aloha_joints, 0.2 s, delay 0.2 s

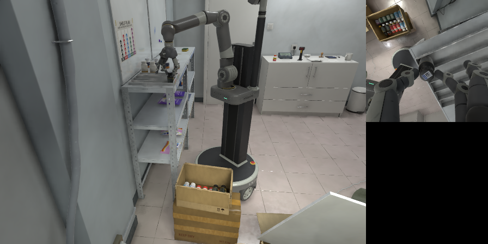R joints -93 -7 -106 101 -38 93 32, 478 -158 1182, -2 -5 -100, 33 -94 4, 36, tips 0 -31 176, 30 96 176, 0 28 178, -30 95 176. Torso joints 740. Base. Camera 1325 1140 1577, -53 -72 -46, -80 60 -3
[-1.617, -0.130, -1.850, 1.760, -0.664, 1.622, 0.555, 0.24, 0.000, -0.031, 0.176, 0.030, 0.096, 0.176, 0.000, 0.028, 0.178, -0.030, 0.095, 0.176, 0.740, 0.000, 0.000, 0.000]

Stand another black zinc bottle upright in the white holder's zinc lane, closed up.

[-1.605, -0.119, -1.843, 1.733, -0.668, 1.661, 0.526, 0.26, 0.000, -0.032, 0.176, 0.030, 0.120, 0.161, 0.000, 0.030, 0.178, -0.030, 0.117, 0.162, 0.740, 0.000, 0.000, 0.000]
